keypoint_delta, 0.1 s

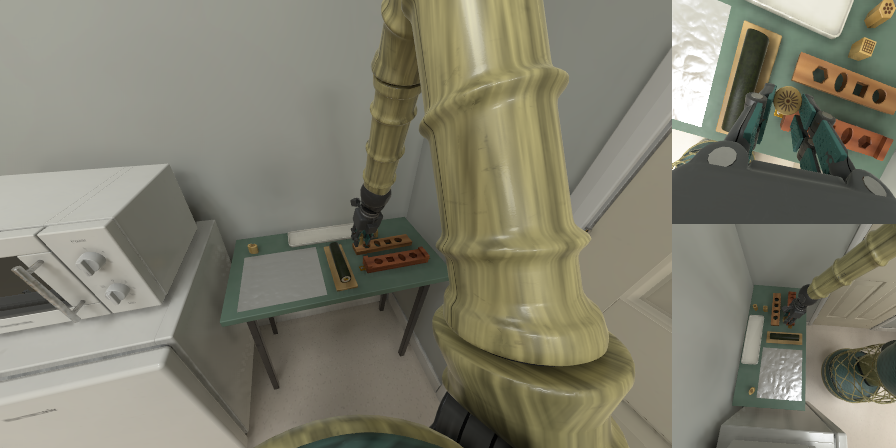R 91 515 640, -10 95 29, 96 1 29, 31. Head -31 35. Camera 1376, 0 58 82, 100 0 0

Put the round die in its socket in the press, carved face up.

R545514490511501503494501494 E501500
